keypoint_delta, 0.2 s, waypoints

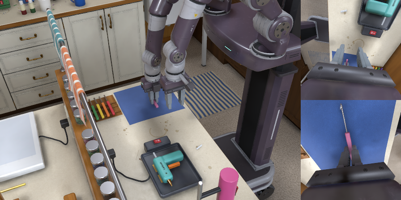R -28 959 1140, 0 100 0, 93 0 37, 11. L 56 812 945, 1 100 0, -93 1 -38, 40. Base. Camera 1780, -3 64 77, 100 4 0

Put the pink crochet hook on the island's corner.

R501503499504500503495500499 L500500500 B500500500
